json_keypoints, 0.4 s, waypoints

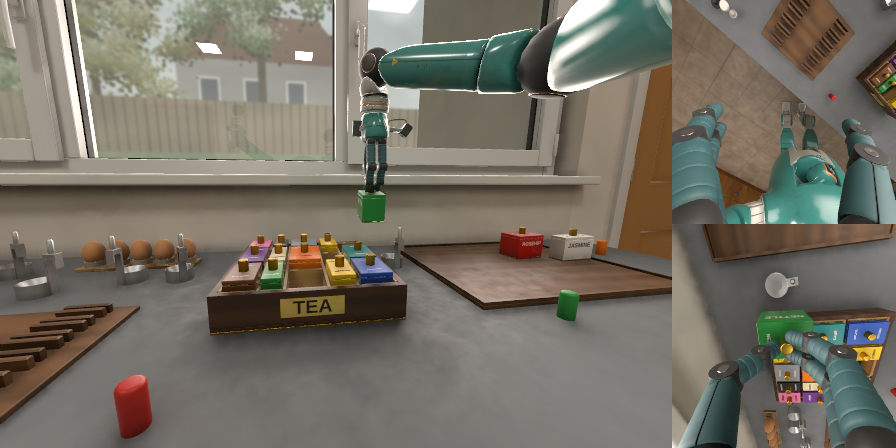R 505 -532 204, 6 -4 -100, -77 63 -7, 3, tips 0 -11 145, 12 9 146, -12 9 147. L 486 145 415, 0 0 -100, 0 -100 0, 126, tips 0 75 145, 12 -74 147, -12 -74 147. Base. Head -46 9. Camera 165 -67 205, 69 -71 -16, -72 -70 0
{"right": {"points": [498.4, -527.3, 323.3, 513.9, -539.4, 204.4, 496.3, -524.8, 202.8], "thumb": [0.0, -10.9, 145.0], "index": [11.5, 9.4, 146.0], "middle": [-11.5, 8.9, 146.5]}, "left": {"points": [486.0, 144.7, 535.4, 485.8, 71.8, 415.3, 485.7, 217.9, 415.5], "thumb": [0.0, 75.1, 145.4], "index": [11.5, -74.1, 146.5], "middle": [-11.5, -74.1, 146.5]}, "base": [0.0, 0.0, 0.000], "head": [-0.801, 0.161]}

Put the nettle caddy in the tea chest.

{"right": {"points": [530.2, -494.9, 302.8, 546.5, -506.0, 184.0, 530.8, -493.7, 182.4], "thumb": [0.0, -0.8, 140.8], "index": [11.5, 3.1, 143.3], "middle": [-11.5, 0.3, 142.8]}, "left": {"points": [485.8, 145.3, 536.5, 485.8, 72.2, 416.6, 485.7, 218.3, 416.5]}, "base": [0.2, 0.3, 0.000]}
